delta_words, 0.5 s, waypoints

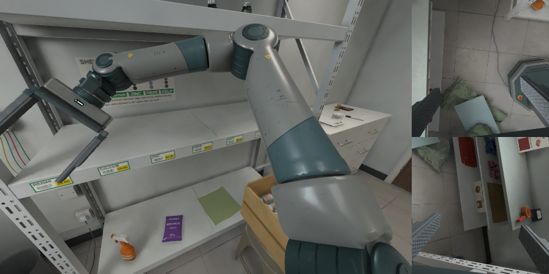R -367 186 255, -55 60 -58, -72 -69 -3, 128. L -710 3 -102, 0 100 0, 76 0 64, 128. Base. Head -40 28. Camera 1107, 0 46 89, 100 0 0

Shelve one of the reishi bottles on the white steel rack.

R right 46 down 121 away 40 tipnear 26 cw 28 L right 0 tipaway 0 B500500500
